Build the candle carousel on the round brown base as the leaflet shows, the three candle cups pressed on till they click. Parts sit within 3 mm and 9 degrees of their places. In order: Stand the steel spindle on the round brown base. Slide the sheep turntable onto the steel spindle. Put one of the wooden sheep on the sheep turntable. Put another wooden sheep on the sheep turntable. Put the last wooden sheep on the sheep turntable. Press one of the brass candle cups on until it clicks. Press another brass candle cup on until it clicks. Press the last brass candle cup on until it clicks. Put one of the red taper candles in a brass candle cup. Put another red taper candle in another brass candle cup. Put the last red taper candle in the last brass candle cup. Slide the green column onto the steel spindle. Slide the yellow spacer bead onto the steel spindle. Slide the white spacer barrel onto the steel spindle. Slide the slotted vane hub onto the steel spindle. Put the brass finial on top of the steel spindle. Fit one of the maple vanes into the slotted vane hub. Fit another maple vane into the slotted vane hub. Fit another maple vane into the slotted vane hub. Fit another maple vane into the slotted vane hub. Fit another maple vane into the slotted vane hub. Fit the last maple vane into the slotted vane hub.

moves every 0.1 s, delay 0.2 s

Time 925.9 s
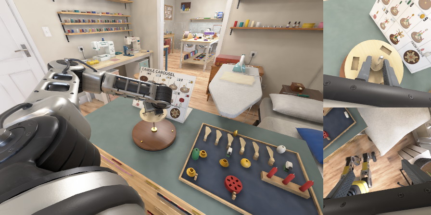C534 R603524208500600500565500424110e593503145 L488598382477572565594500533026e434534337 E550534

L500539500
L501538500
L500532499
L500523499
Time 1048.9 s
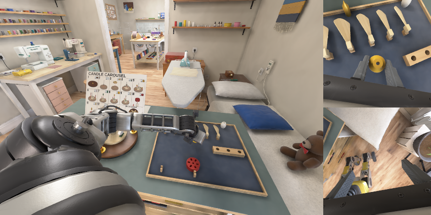C534 R603524208500600500565500424110e593503145 L538621361535582545580500440036e447570333 E550534

L452476507500482500500
L451476506500482500500
L452476506500482501500
L452476506500482501500
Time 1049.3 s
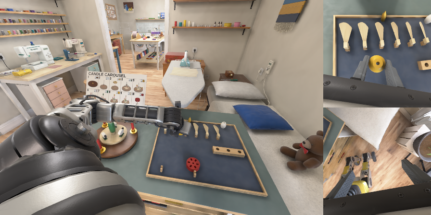C534 R603524208500600500565500424110e593503145 L518611363522582553593499462036e434558333 E550534

L452476506499482500500
L451476506499482500500
L452476506500482500500
L452476506500482500500e481450483
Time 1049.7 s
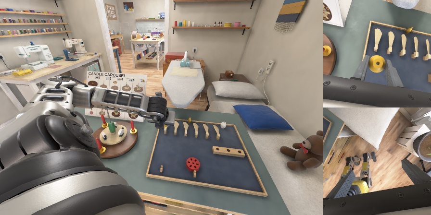C534 R603524208500600500565500424110e593503145 L497600366508582557599499488036e423539330 E550534

L452476505500483500500
L451476505500483500500
L452476505499482500500
L452476505499482500500
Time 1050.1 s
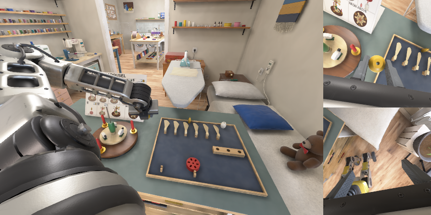C534 R603524208500600500565500424110e593503145 L476590368493582557599499514036e415517321 E550534

L452476505500482500500
L454477504500483500500
L461480503500486500500
L469484503500489500500
